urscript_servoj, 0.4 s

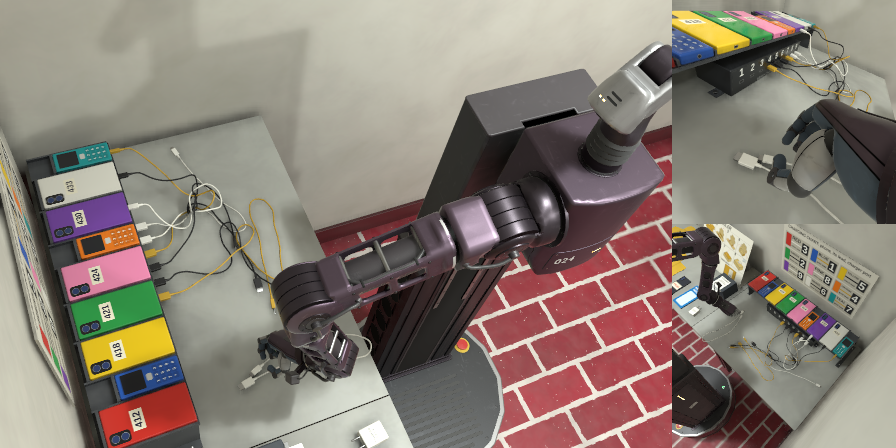R joints -10 80 -76 104 39 -63 -125, 2 -486 64, 7 -42 -91, -99 -17 0, 7, tips 15 26 90, 15 53 92, 5 37 62, -8 34 56, -18 33 49. Torso joints 841. Base. Camera 481 -714 1450, -45 29 -84, 37 92 12
servoj([-0.1721, 1.3975, -1.3266, 1.8107, 0.6864, -1.1070, -2.1866])
rq_move(234)
set_thumb([0.015, 0.026, 0.090])
set_index([0.015, 0.053, 0.092])
set_middle([0.005, 0.037, 0.062])
set_ring([-0.008, 0.034, 0.056])
set_little([-0.018, 0.033, 0.049])
set_torso([0.841])
set_base([0.000, 0.000, 0.0000])

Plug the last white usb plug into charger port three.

servoj([-0.1604, 1.3612, -1.3276, 1.6934, 0.7078, -1.0700, -2.2771])
rq_move(215)
set_thumb([0.014, 0.022, 0.090])
set_index([0.015, 0.057, 0.092])
set_base([0.000, 0.000, -0.0002])
